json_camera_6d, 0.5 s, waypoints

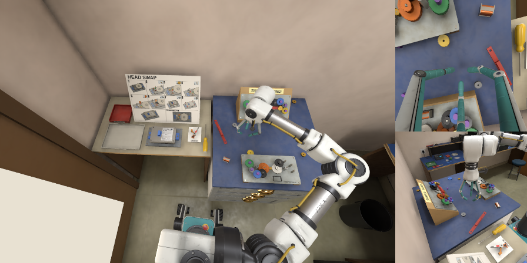R 269 3 949, 1 49 87, -69 -63 36, 38, tips 0 -26 200, 22 12 200, -22 13 200. Base. Camera 907, -1 -48 -88
{"arm": {"position": [0.269, 0.003, 0.949], "rotation": [-0.723, 0.607, -0.329, -0.691, -0.629, 0.356], "gripper": 0.038, "thumb": [0.000, -0.026, 0.200], "index": [0.022, 0.012, 0.200], "middle": [-0.022, 0.013, 0.200]}, "base": [0.000, 0.000, 0.000]}

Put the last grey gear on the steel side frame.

{"arm": {"position": [0.214, -0.058, 1.014], "rotation": [-0.610, 0.698, -0.375, -0.792, -0.533, 0.298], "gripper": 0.038, "thumb": [0.000, -0.026, 0.200], "index": [0.022, 0.012, 0.200], "middle": [-0.022, 0.013, 0.200]}, "base": [0.000, 0.000, 0.000]}
